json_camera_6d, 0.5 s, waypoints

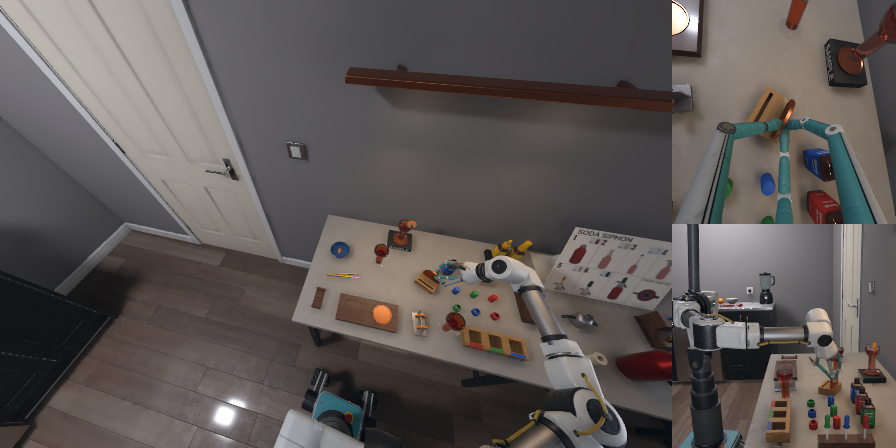R 443 226 976, -36 28 89, 68 -57 45, 0, tips 0 -8 198, 4 3 199, -3 3 199. Base. Camera 980, -1 -62 -78
{"arm": {"position": [0.443, 0.226, 0.976], "rotation": [-0.637, -0.771, -0.017, 0.682, -0.574, 0.453], "gripper": 0.000, "thumb": [0.000, -0.008, 0.198], "index": [0.004, 0.003, 0.199], "middle": [-0.003, 0.003, 0.199]}, "base": [0.000, 0.000, 0.000]}

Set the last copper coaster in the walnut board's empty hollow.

{"arm": {"position": [0.437, 0.213, 0.956], "rotation": [-0.614, -0.789, -0.004, 0.708, -0.553, 0.439], "gripper": 0.053, "thumb": [0.000, 0.022, 0.183], "index": [-0.032, -0.019, 0.175], "middle": [0.033, -0.019, 0.174]}, "base": [0.000, 0.000, 0.000]}
